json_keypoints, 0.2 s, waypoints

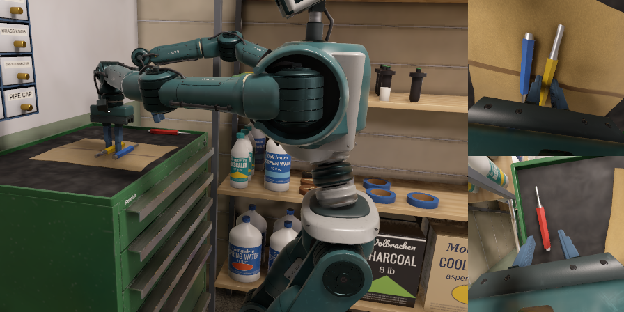R 535 -342 1019, -27 -3 -96, -10 100 0, 46. L 567 -72 977, 0 1 -100, 100 -3 0, 18. Base. Camera 25 948 1265, 18 -95 -26, -98 -19 3
{"right": {"points": [566.6, -338.9, 1135.0, 537.8, -375.5, 1019.5, 531.5, -309.4, 1019.2]}, "left": {"points": [566.8, -72.5, 1096.6, 586.0, -72.2, 976.6, 547.5, -71.1, 976.6]}, "base": [0.0, 0.0, 0.000]}

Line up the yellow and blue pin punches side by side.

{"right": {"points": [551.9, -343.3, 1117.1, 521.9, -377.6, 1001.6, 517.6, -314.3, 1001.4]}, "left": {"points": [566.8, -72.5, 1102.1, 605.4, -72.7, 982.1, 528.2, -70.4, 982.1]}, "base": [-0.1, -0.1, 0.000]}
